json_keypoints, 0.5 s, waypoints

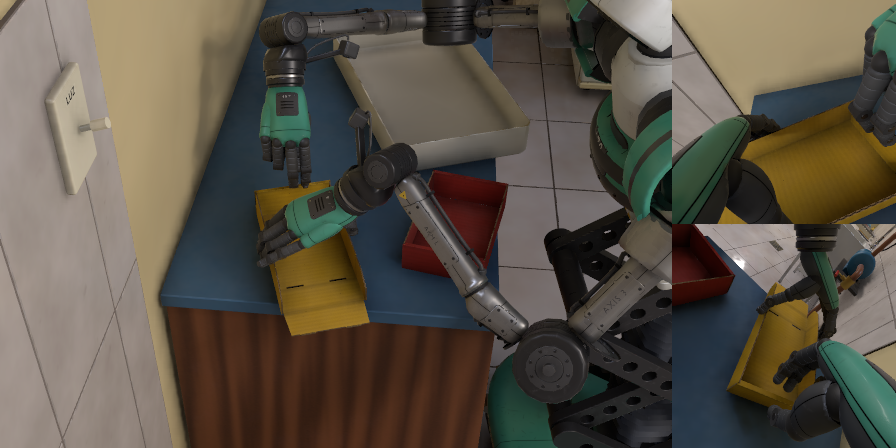R 596 -89 73, 0 -1 -100, -3 100 -1, 24, tips 15 30 124, 25 69 127, 6 68 127, -10 40 66, -21 39 59. L 581 47 48, 5 -34 -94, -98 -19 2, 96, tips 16 22 117, 22 -115 119, 4 -114 122, -12 -117 115, -31 -124 84. Base. Camera 554 1112 981, -1 -76 -65, -100 2 -1
{"right": {"points": [596.1, -88.5, 192.5, 596.3, -111.0, 72.6, 595.0, -67.5, 72.4], "thumb": [15.1, 29.9, 124.3], "index": [24.5, 68.9, 126.5], "middle": [6.3, 67.9, 126.5], "ring": [-9.6, 40.4, 66.4], "little": [-20.9, 39.1, 59.3]}, "left": {"points": [575.1, 87.4, 160.3, 524.0, 35.4, 48.7, 637.8, 58.0, 46.4], "thumb": [15.9, 21.7, 117.4], "index": [21.7, -114.7, 119.2], "middle": [4.5, -114.1, 121.6], "ring": [-12.1, -116.8, 115.4], "little": [-30.6, -124.2, 84.1]}, "base": [0.0, 0.0, 0.000]}

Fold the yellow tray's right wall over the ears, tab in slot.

{"right": {"points": [580.6, -76.6, 193.0, 572.9, -96.9, 73.2, 587.3, -57.9, 72.9], "thumb": [15.1, 29.1, 124.3], "index": [24.0, 65.4, 125.8], "middle": [6.3, 65.5, 126.0], "ring": [-9.6, 40.4, 66.6], "little": [-20.6, 39.1, 59.4]}, "left": {"points": [552.5, 99.5, 200.4, 509.5, 54.2, 82.7, 624.6, 59.0, 95.9], "thumb": [16.0, 28.8, 112.8], "index": [21.7, -121.5, 114.3], "middle": [4.4, -122.9, 114.7], "ring": [-12.2, -122.2, 112.0], "little": [-30.5, -125.2, 83.2]}, "base": [0.0, -0.1, 0.000]}
